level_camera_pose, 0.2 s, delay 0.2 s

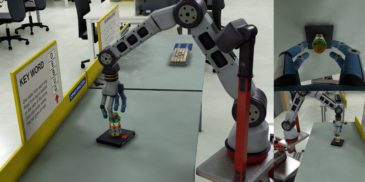R -131 753 1626, 1 100 0, 49 0 87, 63, tips 19 -39 147, 18 40 146, -18 38 147, -18 -40 147. Base. Camera 883, -2 38 93, 100 5 0
R467688657501600500549500587063t500500500i500500500m500500500r500500500 B500500500

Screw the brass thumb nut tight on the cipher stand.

R467672657501600500549500587060i500498500r500502500
